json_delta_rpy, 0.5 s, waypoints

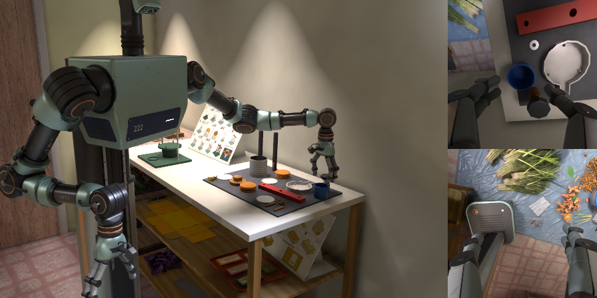R 185 -261 825, 0 -6 -100, 1 -100 6, 126, tips 0 -75 146, 12 74 147, -12 74 147. L 462 596 919, 0 0 -100, -85 52 0, 71, tips 0 45 145, 12 -44 146, -12 -43 146. Base. Camera 858 -841 1426, -49 83 -27, 86 51 1

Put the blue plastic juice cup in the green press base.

{"right": {"position": {"x": 0.0, "y": 0.1, "z": -0.1}, "thumb": {"thumb_x": 0.0, "thumb_y": 0.1, "thumb_z": 0.0}, "index": {"index_x": 0.0, "index_y": -0.1, "index_z": 0.0}, "middle": {"middle_x": 0.0, "middle_y": -0.1, "middle_z": 0.0}}, "left": {"position": {"x": -0.2, "y": -5.4, "z": -2.2}, "rotation": {"roll": -0.1, "pitch": 0.0, "yaw": -2.2}, "thumb": {"thumb_x": 0.0, "thumb_y": 0.3, "thumb_z": 0.0}, "index": {"index_x": 0.0, "index_y": -0.4, "index_z": 0.0}, "middle": {"middle_x": 0.0, "middle_y": -0.4, "middle_z": 0.0}}, "base": {"forward": -0.1, "left": 0.0, "turn_left": 0.0}}
